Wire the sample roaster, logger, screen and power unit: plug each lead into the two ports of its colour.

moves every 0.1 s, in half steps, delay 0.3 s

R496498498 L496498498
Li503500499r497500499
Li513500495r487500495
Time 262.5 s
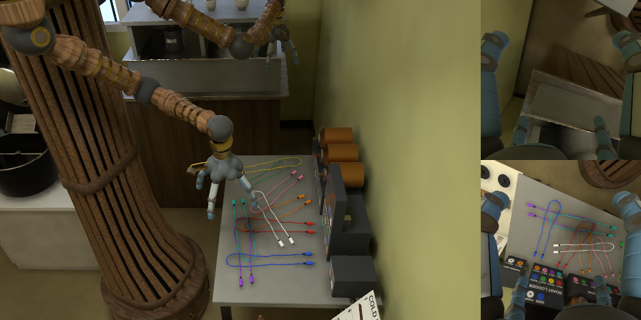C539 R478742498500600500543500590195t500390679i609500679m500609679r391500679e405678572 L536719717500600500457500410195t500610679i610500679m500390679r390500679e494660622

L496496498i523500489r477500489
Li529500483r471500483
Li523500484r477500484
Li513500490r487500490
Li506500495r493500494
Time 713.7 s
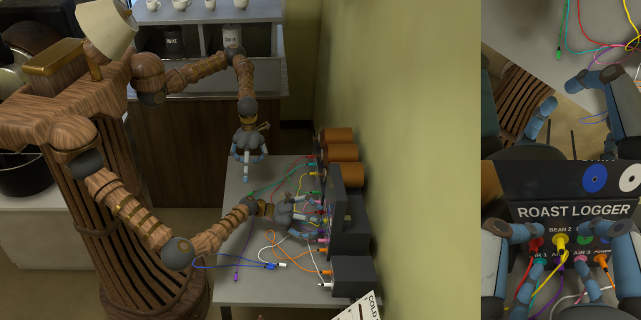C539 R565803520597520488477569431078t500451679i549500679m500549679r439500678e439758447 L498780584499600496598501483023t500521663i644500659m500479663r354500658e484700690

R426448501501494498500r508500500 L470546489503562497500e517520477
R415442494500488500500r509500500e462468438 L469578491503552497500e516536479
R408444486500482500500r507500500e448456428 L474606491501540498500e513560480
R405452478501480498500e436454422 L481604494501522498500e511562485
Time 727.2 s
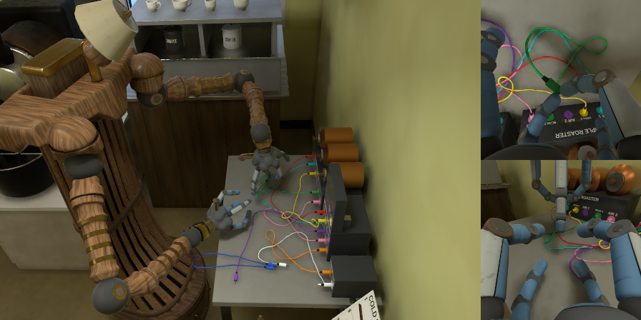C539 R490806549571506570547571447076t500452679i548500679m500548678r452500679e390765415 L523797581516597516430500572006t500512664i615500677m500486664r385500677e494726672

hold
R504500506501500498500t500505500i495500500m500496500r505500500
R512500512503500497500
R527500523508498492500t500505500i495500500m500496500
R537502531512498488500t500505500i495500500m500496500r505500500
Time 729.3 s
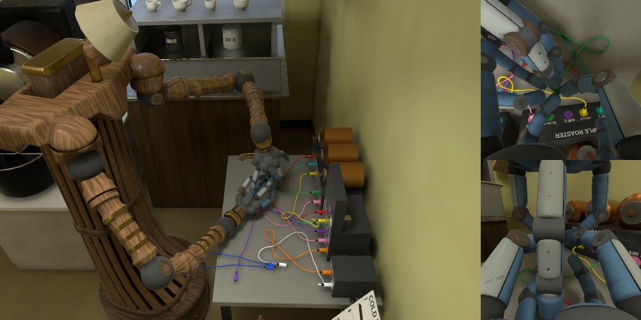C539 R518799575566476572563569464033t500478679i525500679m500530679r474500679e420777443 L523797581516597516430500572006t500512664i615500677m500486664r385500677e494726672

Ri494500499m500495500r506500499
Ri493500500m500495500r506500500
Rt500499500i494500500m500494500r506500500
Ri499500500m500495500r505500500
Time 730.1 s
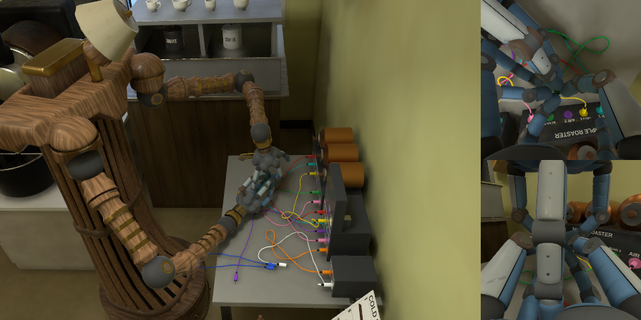C539 R519799576566476571563569464019t500480679i514500680m500519679r485500680e420777444 L523797581516597516430500572006t500512664i615500677m500486664r385500677e494726672

Rm500495500 Lt500501500m500499500
Rm500494499 Lt500502500
Rt500505498i493500497m500495497r506500497 Lt500503500m500498500
Rt500511495i485500492m500487492r514500493 Lt500503500m500497500
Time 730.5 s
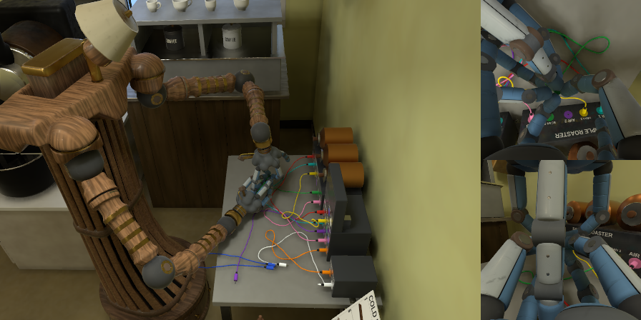C539 R519799576566476571563569464013t500480679i515500680m500513679r484500679e420777444 L523797581516597516430500572006t500512664i615500677m500486664r385500677e494726672

Rt500515492i479500487m500481487r520500488 Lt500506500i507500497m500494500r493500497
Rt500512494i483500490m500485490r516500491 Lt500507499i516500491m500493499r484500492
Li517500491m500495499r478500488
Li516500490r481500488
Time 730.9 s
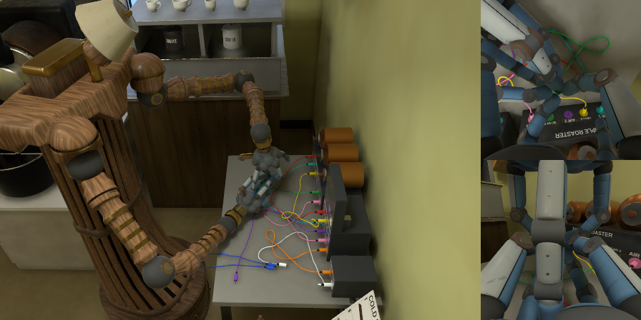C539 R519799576566476571563569464009t500482679i514500679m500511679r485500679e420777444 L523797581516597516430500572011t500515664i615500677m500485664r385500677e494726672

Li512500492r485500489
Rt500512493i481499489m500483489r518499489 Li515500489
Rt500514492i479499487m500480488r520499488 L496498498i516500488r494500495
Rt500515491i477499485m500479486r522499486 L506494507497500501500i517500487
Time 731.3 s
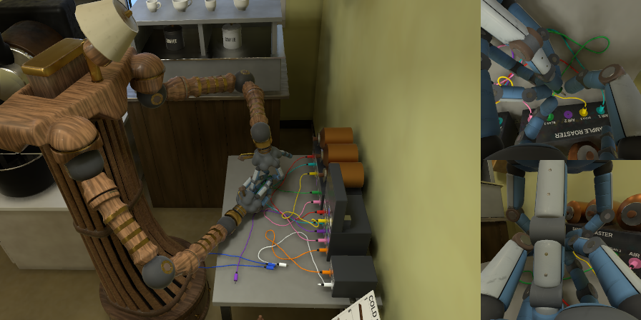C539 R519799576566476571563569464008t500482679i513501679m500510678r486501678e420777444 L523797581516597516430500572023t500522663i628500670m500479663r364500666e494726672

L520488519i515500488
Ri477499486 L538474538i516500487
R498498499500502500500t500513493i481499488m500482489r519499489 L553458553i514500486
R501496487499504502500t500510494i484499490m500485491r515499491 L549432552i503500497e489454530
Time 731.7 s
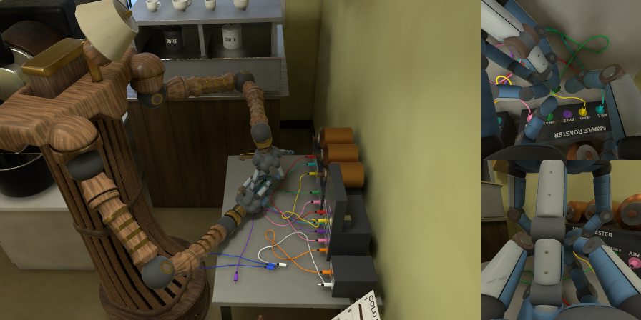C539 R519799576566477572563569464008t500483679i513501679m500510678r486501678e420777443 L524796582516597516430500572024t500522663i635500666m500478663r354500658e493725673

R506494472498508504500 L538412538500502500500i497500503
R512490446497516507500i484499491 L520406519500520500500i496500504
R518486427494524513500e427528482 L505416509499538502500
R520486419494526515500 L490438502498550504500
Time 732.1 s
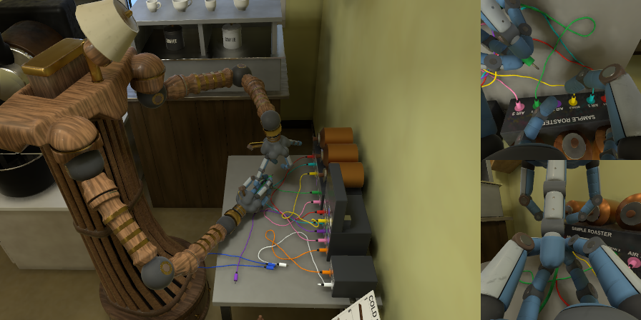C539 R519799575567477571562569463008t500483679i513501679m500510678r486501678e419778443 L534788592515598515430500572024t500522663i650500653m500478663r354500658e490720680

R521486422494526513500 L480458500498556504500
R523488423494526513500t500512494i481500489m499483490r518499490e474496476 L472480499498560504500
R525486417495526515500i482500490m499484490r517499491e506460461 L470494498498562506500
R527486413494528515500t500514492i479499487m500481488r520499488 L467504496499564506500
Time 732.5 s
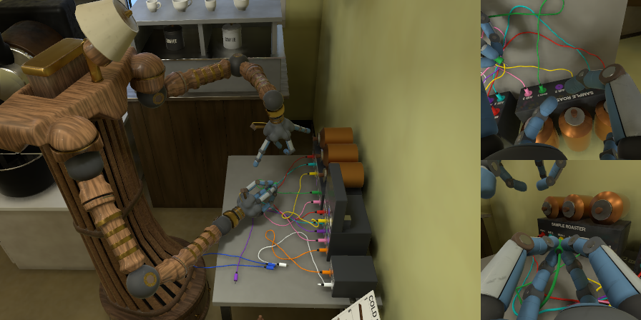C539 R524797560579486560550572452008t500482679i513500679m501510678r486501678e405784439 L536770595517598510450500587024t500522663i647500657m500478663r354500658e487710685

R526486409493530517500t500515491i477499485m500479486r522499486 L465510496499566506500e486510518
R527486407493532517500 L463514495501568507500
R527484407493532517500 L466514498502568505500
R531486409493532517500 L467514496502570505500
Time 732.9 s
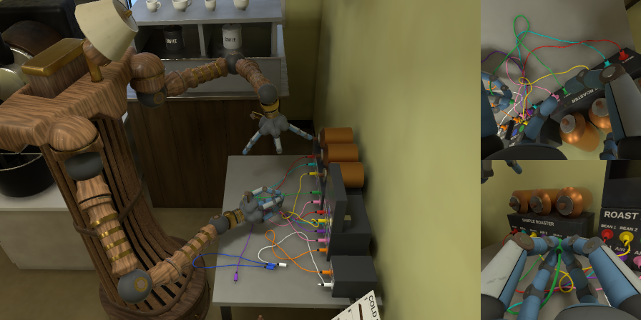C539 R530795542590497544532574441008t500482679i513501679m500510678r486501679e403778431 L530768594516599501496500600024t500522663i646500657m500478663r354500658e483711691

R536492411493532517500 L467514496504570506500e496512505
R544504423493532517500 L468514497504564506500e500502500
R555522443495530515500 L471512496505556504500
R553532468496526514500 L477510497503546503500
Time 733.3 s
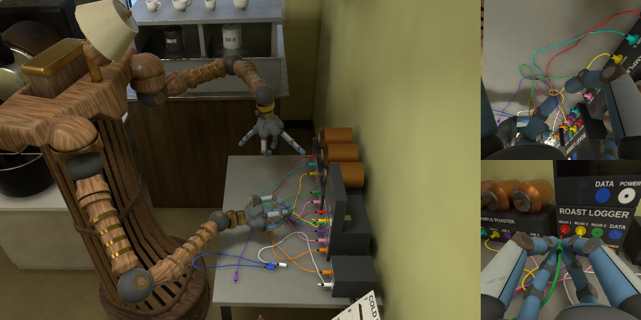C539 R537793521597510522508573432008t500483679i513501679m500510678r487501678e408764423 L523771593510599495547500588024t500522663i646500657m500478663r354500658e480714694

R539524486496518509500 L484504497501532503500
R520516498498510504500 L487504499502518501500
R506506501t500513492i480499487m500481488r519499488
R498500499500502500500t500512494i482499489m500483490r517499490 L496496498500502500500
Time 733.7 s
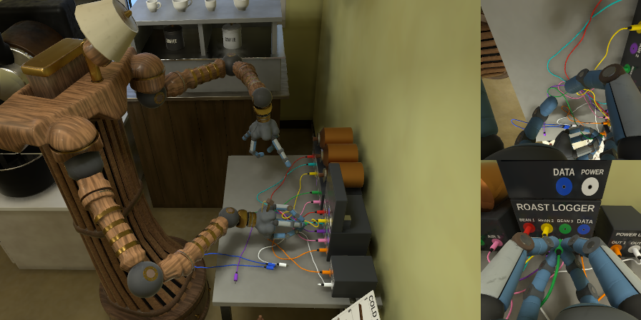C539 R548797508597522501485569430008t500483679i513501679m500510678r487501678e417759426 L517774592504600495580500560024t500522663i646500657m500478663r354500658e480714694

Rt500511494i484499490m500485491r515499491 L496496498
R498498499
hold
hold
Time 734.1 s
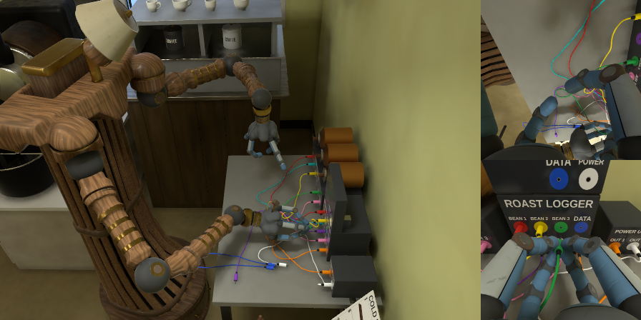C539 R551800507597524496480569430008t500482679i513501679m500510678r486501678e420760429 L516775592503600495585500553024t500522663i646500657m500478663r354500658e480715694

hold
R497498497
hold
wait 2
R505498498499500497500
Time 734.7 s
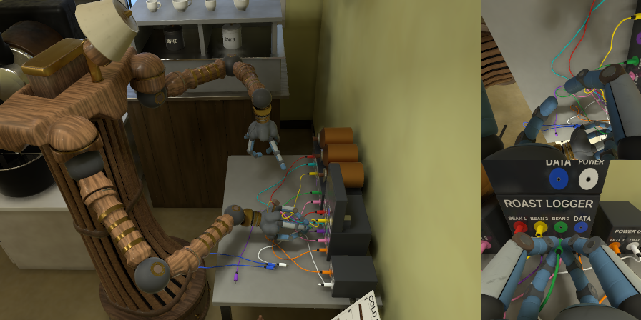C539 R551800507597524496480568430008t500482679i513500679m500510678r486501678e421760429 L516775593503600495585500553024t500522663i646500657m500478663r354500658e480715694

R514498497499498493500
R528500497499496487500
R535502494502494481500
R531506494500494485500i482500490m500484490r517499490
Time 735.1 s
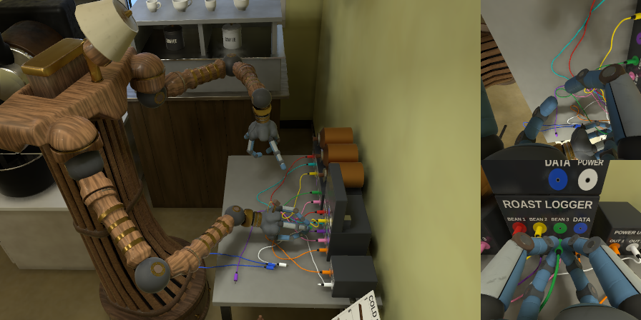C539 R553800507597523496481568430008t500482679i513500679m500510678r486501678e421760429 L516775593503600495585500553024t500522663i646500657m500478663r354500658e480715694

R524508495500496491500t500513492i480500488m500482488r519499488
R517508496t500512494i482500490m500484490r517499490
R510508498t500511494i483499490m500485491r516499491
R507508499
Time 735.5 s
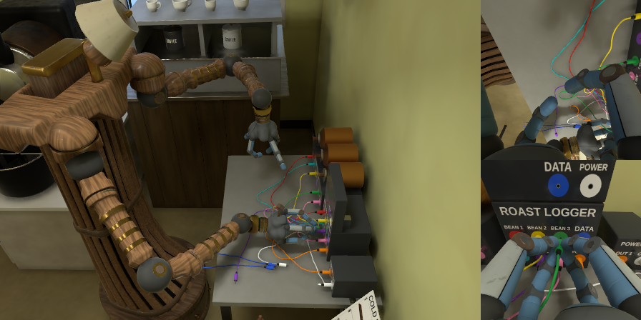C539 R560801506599513500491570429008t500482679i513500679m500510678r486501678e421764432 L516775593503600495585500553024t500522663i646500657m500478663r354500658e480715694

R507506499
R505504498
R503502499
R503502499
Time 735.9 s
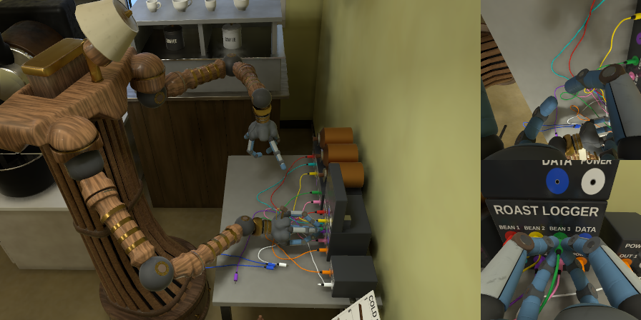C539 R563803506599512500492570429008t500482679i513500679m501510678r486501678e422766434 L516775593503600495585500553024t500522663i646500657m500478663r354500658e480715694

R503502497
R503502497
R505502498t500513493i481500488m500483489r518499489
R505502498t500514492i479500487m499481488r520499488
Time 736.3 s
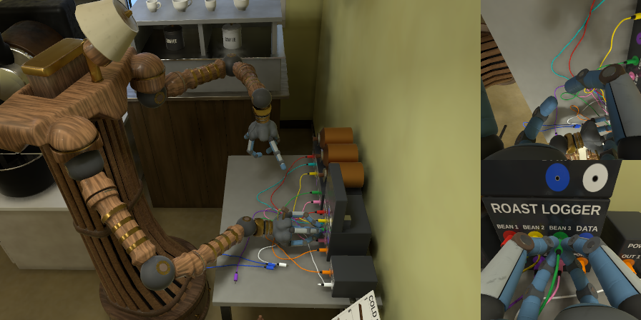C539 R564804506599512500492570429008t500482679i513500679m500510678r486501678e423766435 L516775593503600495585500553024t500522663i646500657m500478663r354500658e480715694

Rt500515491i477500485m500479486r522499486
R503500497i477500486
hold
Rt500519489i472500481m500473481r527499482
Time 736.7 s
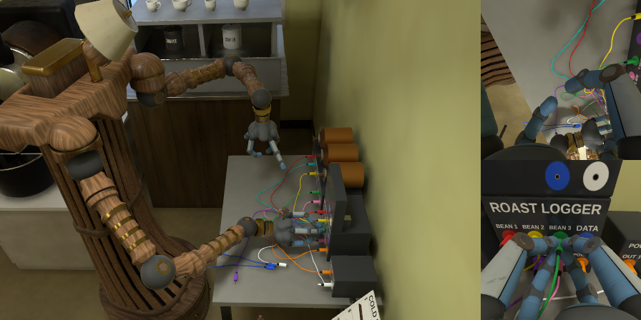C539 R565804506599511500492570429008t500482679i513500679m500510678r486501678e423766436 L516775593503600495585500553024t500522663i646500657m500478663r354500658e480715694

R503500499t500530479i457500464m500458464r542499465
R503500497t500538470i449500449m500450449r551499450
R505500498i449499449
R507502499
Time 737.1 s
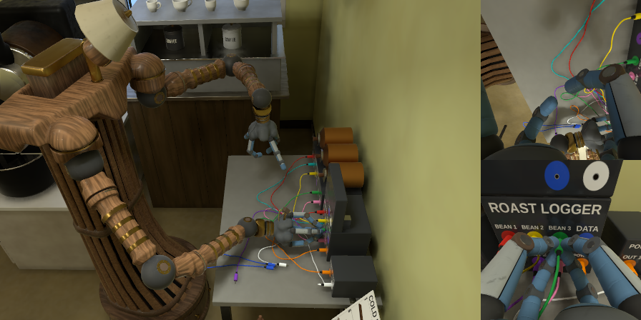C539 R565804506599511500492570429007t500483678i512501679m500510678r487501678e423766436 L516775593503600495585500553024t500522663i646500657m500478663r354500658e480715694

R512502498
R517502496
R521502496
R523502497
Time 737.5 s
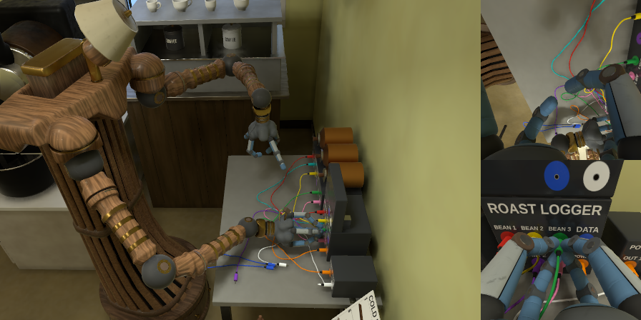C539 R566804506599511500492570429006t500483678i511501678m501509677r489504677e423766437 L516775593503600495585500553024t500522663i646500657m500478663r354500658e480715694

R521502496
hold
R522504494
R519502495
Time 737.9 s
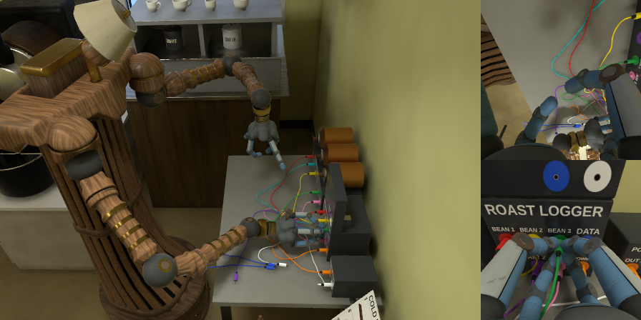C539 R568804506599511500492570429006t500484678i511501677m501509677r490506677e424766438 L515775592503600495585500553024t500522663i646500657m500478663r354500658e480715694

R511502496e504504506
R502500496e499504502
R498500499
R496500500
hold
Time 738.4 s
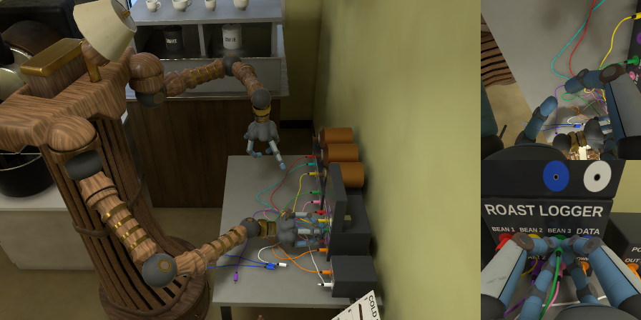C539 R568804506599511500493570429006t500484678i511500678m502509677r489505677e424767438 L516775592503600495585500553024t500522663i646500657m500478663r354500658e480715694

hold
R500500500t500532475i455500458m498456457r543496459
Rt500509490i483500483m498485483r515496484
Rt500480500i521500499m498523499r478496500
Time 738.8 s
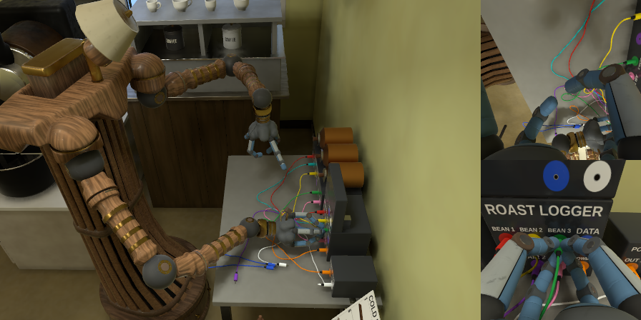C539 R567804506599511500492570429006t500483678i512500678m502509677r489505677e424767437 L516775593503600495585500553024t500522663i646500657m500478663r354500658e480715694

Rt500472502i536500502m498538502r464496502
R496498500t500467503i538500504r464496505
R496496498t500483502i524500503r477498503
R494496499t500495500i508500501m500509501
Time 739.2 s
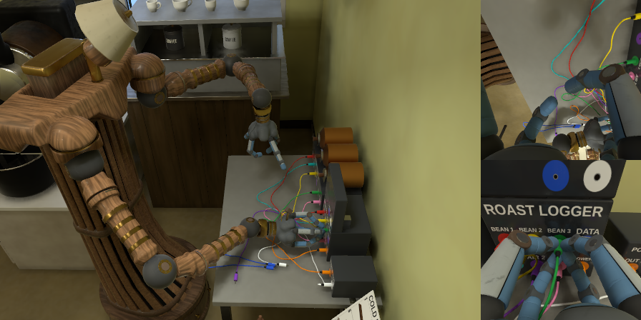C539 R568804506599511500492570429011t500480675i513500674m501511673r487504674e424767437 L516775593503600495585500553024t500522663i646500657m500478663r354500658e480715694

R489498500t500502500r498500500
R483496499
R474494500
R462490501
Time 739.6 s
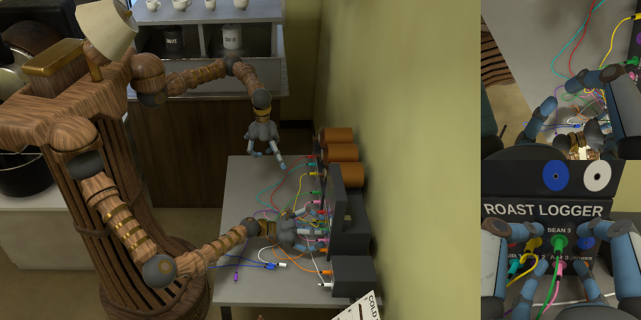C539 R567804506599512500492570429076t500450679i548500679m500546679r452500679e424767437 L516775593503600495585500553024t500522663i646500657m500478663r354500658e480715694

R454484500 L497498497
R443470501 L493502486
R433456499500502500500 L487508468500504500500
R431442483500506500500 L480518441502508501500e537506455
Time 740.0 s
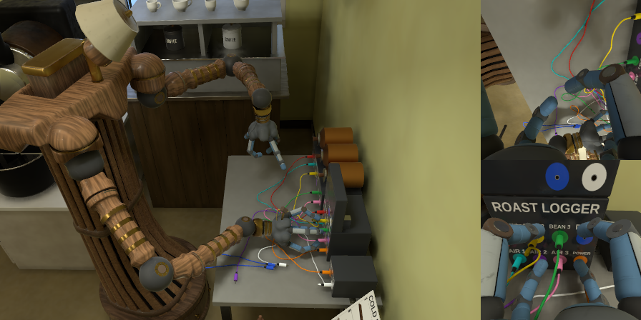C539 R562803506599512500492570429075t500452679i548500679m500547679r452500679e421767435 L516775593503600495585500553024t500522663i646500657m500478663r354500658e480715694

R436438466502508501500 L474524419502512501500e550508430
R447444440502510501500 L470528404503518499500e554512421
R455452422501514503500 L467530401502520501500e552516416
R458460416501514503500 L465530400502522501500e549516406
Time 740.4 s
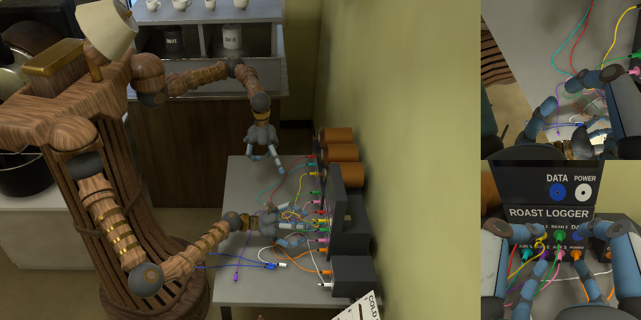C539 R548795505599512498490570429075t500452679i548500679m500547679r452500679e414765427 L514777586502600495586501550024t500522663i646500657m500478663r354500658e484716689

R458458415499514502500 L466530402500524500500e543514405
R458460415499516502500 L466530402500524500500
R460460415501516503500 L466530402500526500500
R460458415501514503500 L469530401501526498500
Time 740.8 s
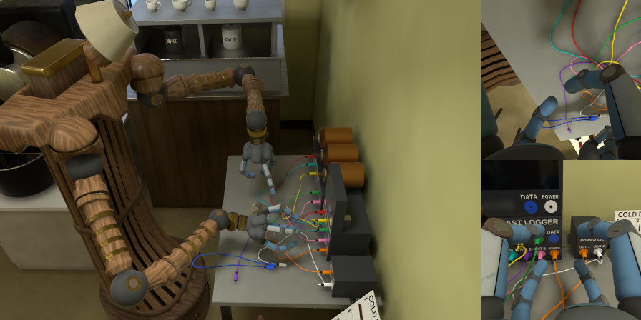C539 R538784490598514490483570431075t500452679i548500679m500547679r452500679e403759417 L507784565501600497593500537024t500522663i646500657m500478663r354500658e495718670

R460458415501512503500 L468530403503524499500e524516395
R462462421499512502500 L466532402502524501500e518512392
R466466428499510502500 L466532402500522500500e512512396
R474474450 L467534405498520499500
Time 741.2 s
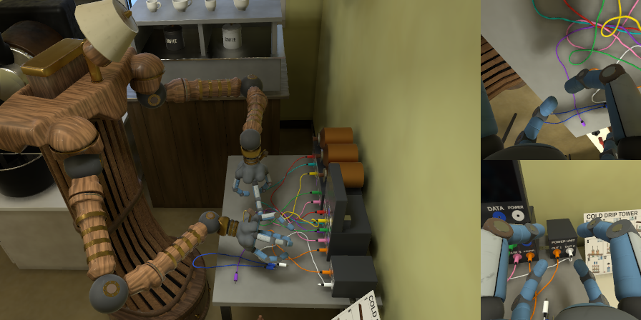C539 R530776470596516479474570434075t500452679i548500679m500547679r452500679e392751409 L501791543500600498598500519024t500522663i646500657m500478663r354500658e503722648

R483482469500504500500 L469538410499518497500
R492492488 L474550424501514498500
L480560439498508499500
R500498504 L488552467e492526464
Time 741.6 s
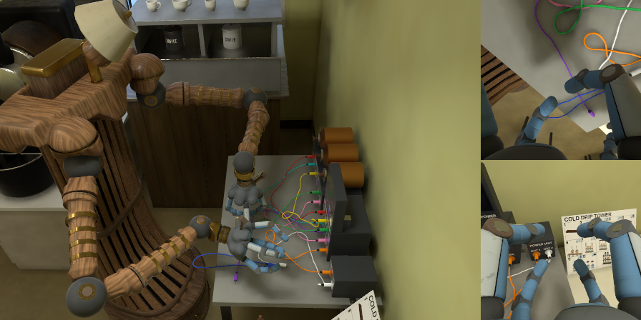C539 R523769454595518473469570436075t500452679i548500679m500547679r452500679e381744402 L494799521499600500600501502024t500522663i646500657m500478663r354500658e506725625

L495536491498500499500
L499518502498500499500
hold
hold
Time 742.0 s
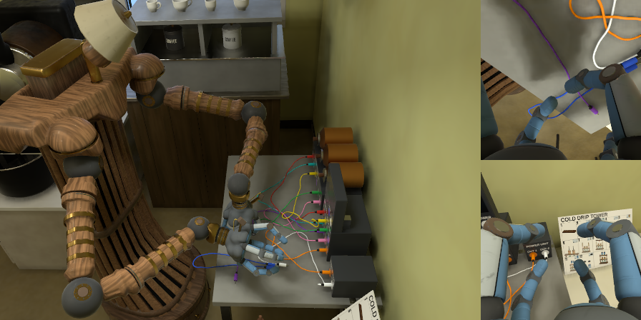C539 R522769452594518472468570436075t500452679i548500679m500547679r452500679e380743402 L489811507500600501600500495024t500522663i646500657m500478663r354500658e505731610

hold
hold
hold
R499498506 L499498506
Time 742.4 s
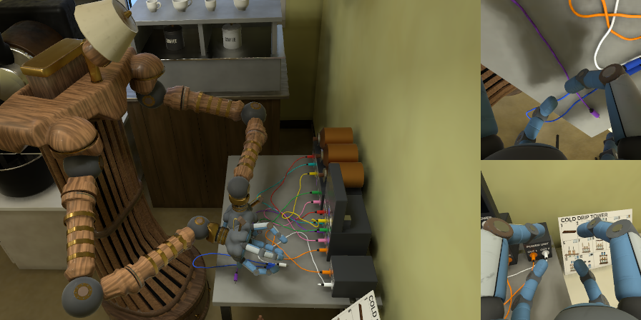C539 R522768453594518472468570436075t500452679i548500679m500547679r452500679e380743402 L489813507500600500600500494024t500522663i646500657m500478663r354500658e504732609

L501498507
L500498504
hold
hold
L502506505t500498500m500502500
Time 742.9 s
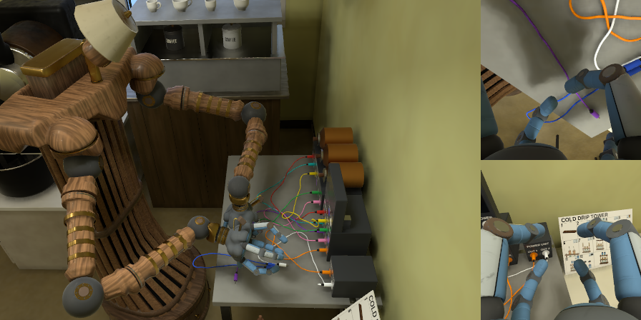C539 R522768453594518472468570436075t500452679i548500679m500547679r452500679e380743402 L490813507500600500600500494024t500522663i646500657m500478663r354500658e504732610

L507518509t500497498i498500502m500504498r501500501
L512534514t500497500i500500501m500502500r500500499
L513546514t500498499m500502499
L509548510t500495497i495500504m500507496r502500502
L506542507498502499500t500499500i499500500m500501500r497500497
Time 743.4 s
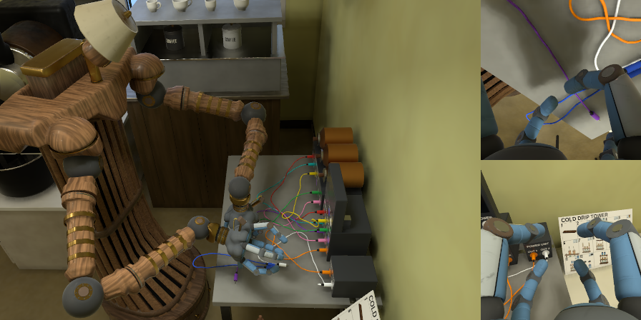C539 R522768453594518472468570436075t500452679i548500679m500547679r452500679e380743402 L490815508500600500600500494021t500520663i646500657m500480663r354500658e504733611

L502534505t500497498i499500500m500505497r498500498
L500526504t500501502i506500495m500498503r496500496
L499518502t500498499i505500496m500503499r497500497e498504495
Re501506503 L499512502t500501502i503500497m500498503r497500497
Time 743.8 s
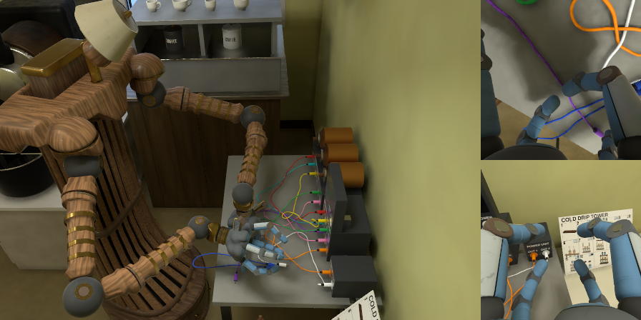C539 R522768453594518472468570436075t500452679i548500679m500547679r452500679e380743402 L493825510500600500600500494012t500516661i640500663m500485660r358500661e503738613

L499508502t500501501i503500497
Lr497500497
L497502503i503500497m500498501r495500495
Lr492500492
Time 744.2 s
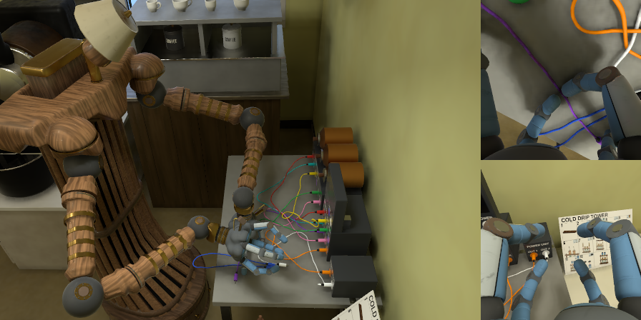C539 R522768453594518472468570436075t500452679i548500679m500547679r452500679e380743402 L493830510500600500600500494011t500516661i643500660m500485661r360500662e502740612

Lt500502501m500497501r493500494
Lm500497502r490500491
Lt500499502m500501502r495500496
Lt500497501m500503501
